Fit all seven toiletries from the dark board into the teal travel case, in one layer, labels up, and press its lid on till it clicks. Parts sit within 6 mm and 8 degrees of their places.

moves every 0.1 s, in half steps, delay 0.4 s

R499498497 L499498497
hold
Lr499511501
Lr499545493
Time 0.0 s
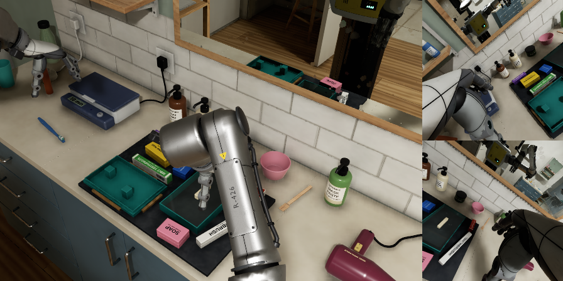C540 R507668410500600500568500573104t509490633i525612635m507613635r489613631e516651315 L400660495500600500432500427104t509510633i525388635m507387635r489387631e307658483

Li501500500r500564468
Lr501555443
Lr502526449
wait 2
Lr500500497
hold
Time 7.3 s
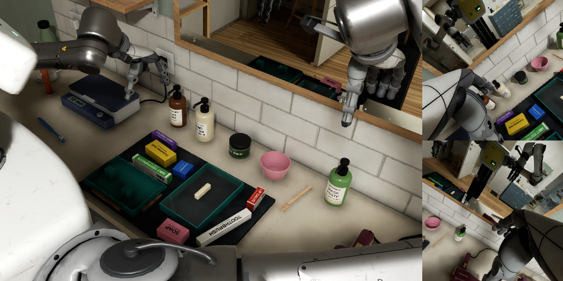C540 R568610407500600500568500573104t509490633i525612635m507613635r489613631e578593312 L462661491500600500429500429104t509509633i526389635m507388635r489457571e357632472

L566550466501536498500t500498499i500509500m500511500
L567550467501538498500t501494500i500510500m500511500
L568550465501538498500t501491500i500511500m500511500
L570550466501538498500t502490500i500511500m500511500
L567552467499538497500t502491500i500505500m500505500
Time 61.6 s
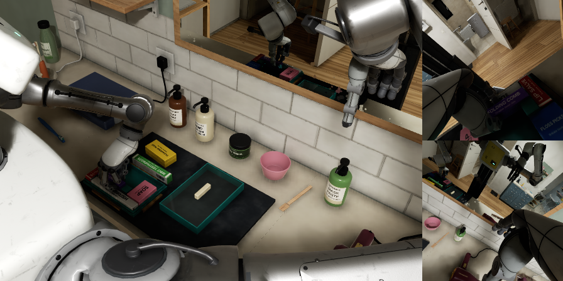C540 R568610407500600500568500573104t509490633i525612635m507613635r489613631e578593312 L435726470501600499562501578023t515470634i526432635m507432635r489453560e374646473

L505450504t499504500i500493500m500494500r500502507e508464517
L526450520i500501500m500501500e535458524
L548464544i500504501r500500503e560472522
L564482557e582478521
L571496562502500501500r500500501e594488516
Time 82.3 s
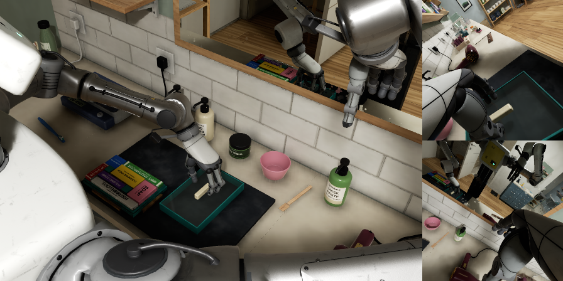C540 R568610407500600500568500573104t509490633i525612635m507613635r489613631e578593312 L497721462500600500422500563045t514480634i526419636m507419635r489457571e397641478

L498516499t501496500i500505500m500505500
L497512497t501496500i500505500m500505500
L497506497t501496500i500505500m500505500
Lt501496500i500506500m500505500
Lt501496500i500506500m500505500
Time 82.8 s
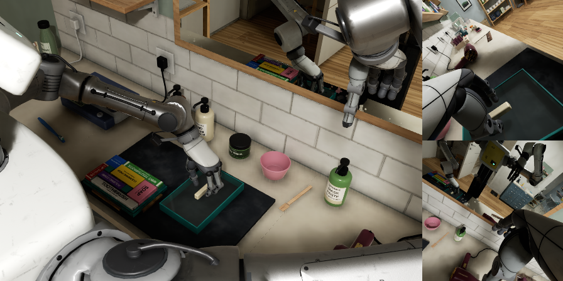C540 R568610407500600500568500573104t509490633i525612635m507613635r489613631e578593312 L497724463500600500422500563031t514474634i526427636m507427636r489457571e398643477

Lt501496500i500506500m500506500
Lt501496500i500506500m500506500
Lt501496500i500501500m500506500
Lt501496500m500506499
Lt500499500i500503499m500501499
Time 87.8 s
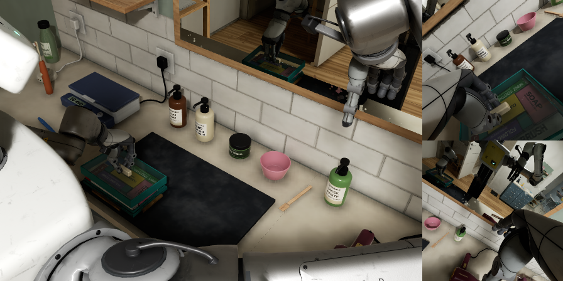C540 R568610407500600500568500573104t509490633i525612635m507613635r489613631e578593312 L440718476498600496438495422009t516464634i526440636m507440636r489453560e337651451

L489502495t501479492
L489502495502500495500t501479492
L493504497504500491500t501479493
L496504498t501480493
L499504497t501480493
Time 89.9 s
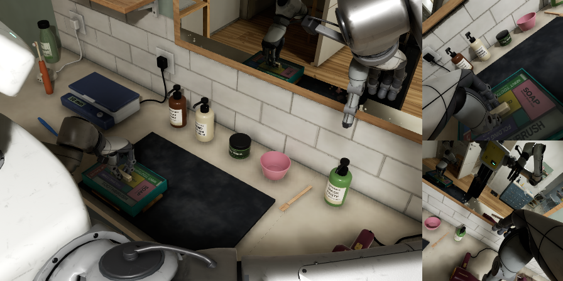C540 R568610406500600500568500573104t509490633i525612635m507613635r489613631e578593312 L440722476502600498438500422009t516465634i525441635m507441635r489453560e336655448

L499484497t502479493m499510495
Lt502479492
Lt502479492
Lt502479492
Lt502479492
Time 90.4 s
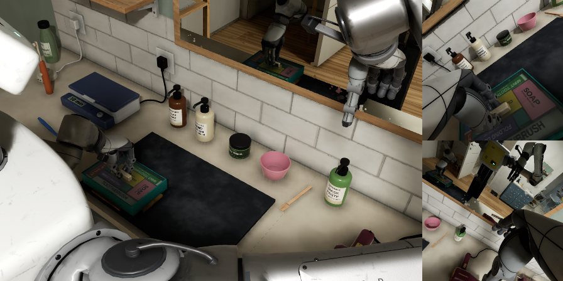C540 R568610407500600500568500573104t509490633i525612635m507613635r489613631e578593312 L440721476502600498438499422009t516465634i525440636m507440635r489453560e335653448

Lt502479493
Lt502479493e503492508
Lt502479493e507466527
Lt502479493e514440548
Lt502479493e519430555
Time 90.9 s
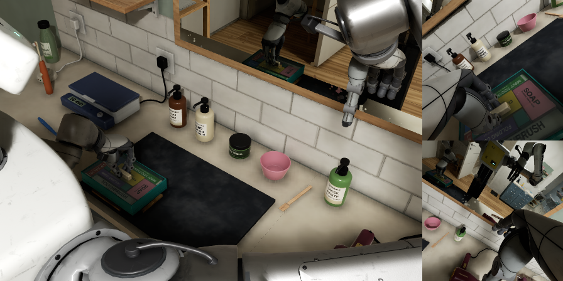C540 R568610407500600500568500573104t509490633i525612635m507613635r489613631e578593312 L440721476502600498438499422009t516465634i525440636m507440635r489453560e335653448

Lt502479493e523432552
L499492497498500499500t502479493m499511494e525436546
Lt502479493e529438543
Lt502479493e530440540
Lt502479492e532444536
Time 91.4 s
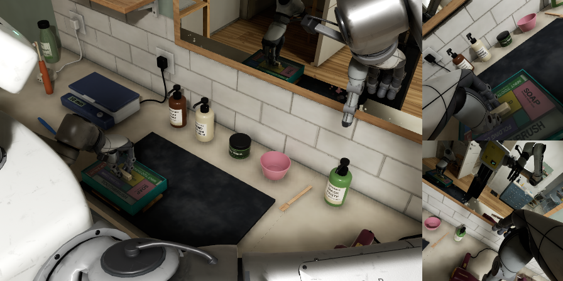C540 R568610407500600500568500573104t509490633i525612635m507613635r489613631e578593312 L440721476502600498438500422009t516465634i525440636m507440635r489453560e339640459

L499494497t502479493e534450533
Lt502479493e533452530
Lt502479493e538456528
Lt502479493e542456528
Lt502479493e543458526
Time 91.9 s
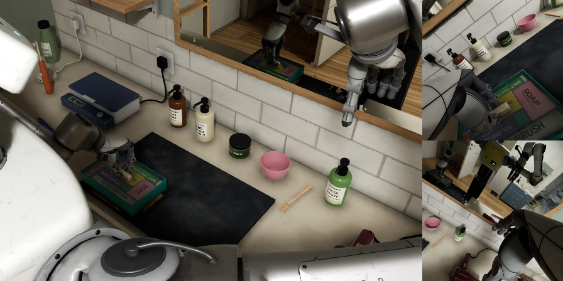C540 R568610407500600500568500573104t509490633i525612635m507613635r489613631e578593312 L440721476502600498438500422009t516465634i525440636m507440635r489453560e346625468

Lt502479493e544458524
Lt502479493e545460522
L499498497t501489497i499506498m499505497e538472517
L499504497t500500499i500501500m500501500e520490509
L498504499t500501500i500499500m500499500e509500504
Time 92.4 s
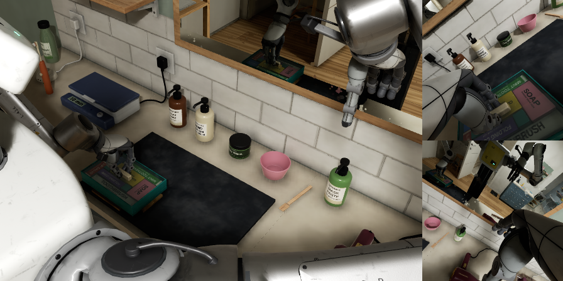C540 R568610407500600500568500573104t509490633i525612635m507613635r489613631e578593312 L440721476503600498438500422009t516465634i525440636m507440635r489453560e356614475

hold
L497502497t500501500i500499500m500499500
Li500499500m500499500
Lt499504500i499495500m500495500
Lt499506500i499488499m500487500r500502505
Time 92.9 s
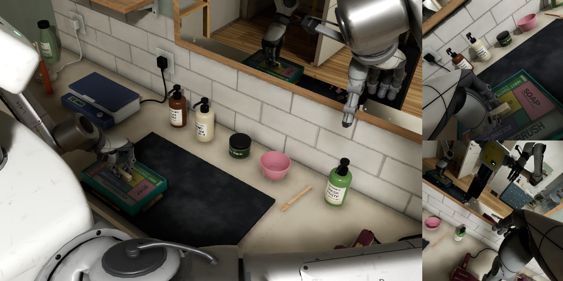C540 R568610407500600500568500573104t509490633i525612635m507613635r489613631e578593312 L440721476502600498438500422013t516467634i526439636m507439635r489453560e361611477

L499484497t499509500i501485499m500482500r500503507
L501452498502500501500t498510500i500482499m499479500r500502508
L501428498503500503500t499509500i500489500m500488500r500501506
L498418495503500503500t499505500i500495500m500497500e484442493
L491412485t500501500r500500502e478440486
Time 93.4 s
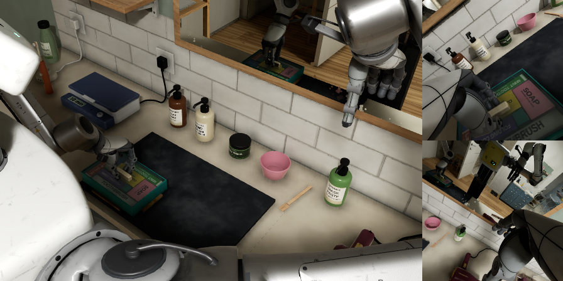C540 R568610407500600500568500573104t509490633i525612635m507613635r489613631e578593312 L440720476502600497438499422029t515473634i525428635m507428635r489455564e361610477

L480412471501500503500t500499500i500501500r500500501
L475426467501500503500
L476452470t500499500
L479470473e493466490
L485480476e523446503
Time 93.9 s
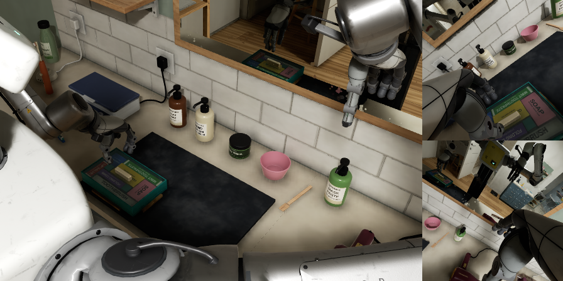C540 R568610407500600500568500573104t509490633i525612635m507613635r489613631e578593312 L438699473500600499438500422047t513481634i526418635m507418635r489456571e353595473

L489484484e534446507
L494492493e522468505
Le514490504
hold
hold
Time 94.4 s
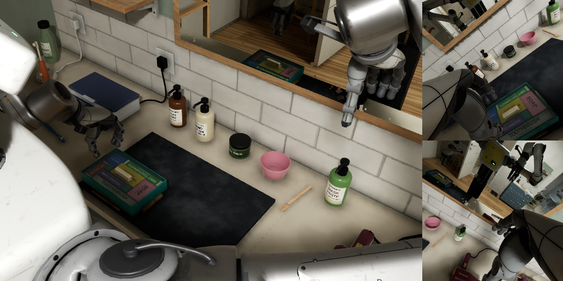C540 R568610407500600500568500573104t509490633i525612635m507613635r489613631e578593312 L433690467500600500438500422046t514480634i525419635m507418635r489456571e352584470

hold
hold
hold
hold
hold
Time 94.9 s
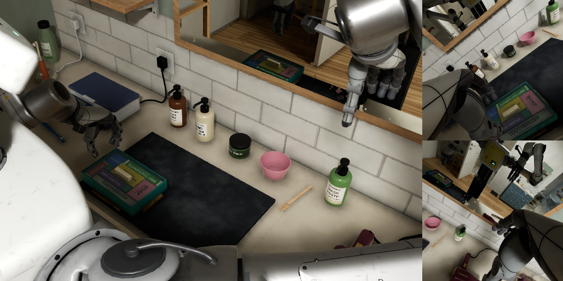C540 R568610407500600500568500573104t509490633i525612635m507613635r489613631e578593312 L432690467500600500438499422046t514480634i525419635m507418635r489456571e353583470

hold
hold
hold
hold
hold
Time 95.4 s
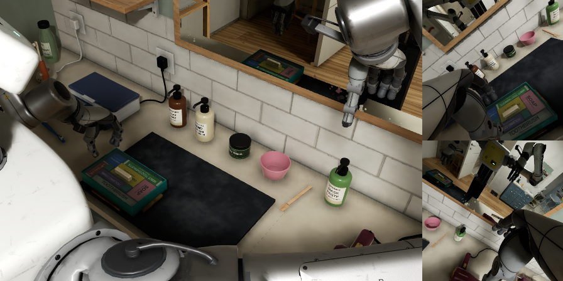C540 R568610407500600500568500573104t509490633i525612635m507613635r489613631e578593312 L433690467500600500438499422046t514480634i525419635m507418635r489456571e353583471

hold
hold
hold
hold
hold
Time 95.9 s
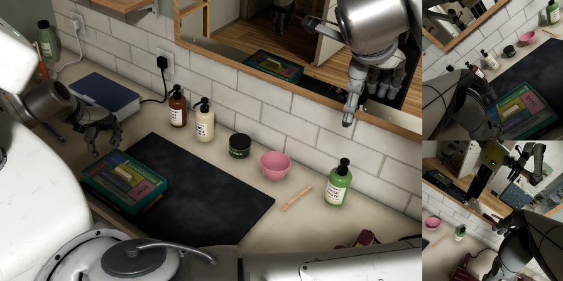C540 R568610407500600500568500573104t509490633i525612635m507613635r489613631e578593312 L433690467500600500438499422046t514480634i525419635m507418635r489456571e353583471

done
